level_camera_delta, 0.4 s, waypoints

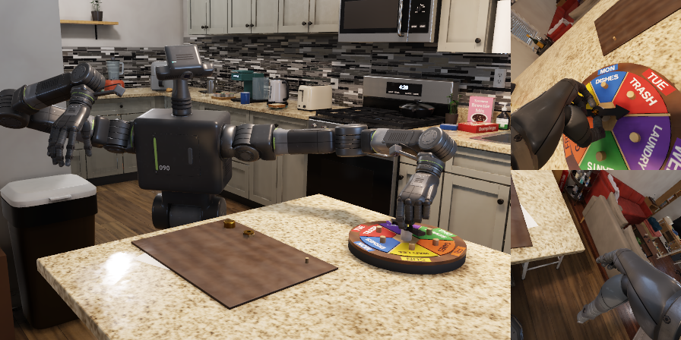R -465 291 1329, 0 100 0, -20 0 -98, 96, tips 15 -12 123, 21 106 124, 4 106 125, -13 107 122, -28 104 102. L 374 427 1179, 0 100 -1, 63 1 77, 10, tips 16 -29 107, 18 -63 108, 6 -45 63, -10 -43 56, -22 -42 51. Base. Camera 484, 0 23 97, 100 -1 0

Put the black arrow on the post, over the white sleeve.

R500500499500500500500 L500501500500500500504t500503500i500498500r500500500l501501501 B500500500
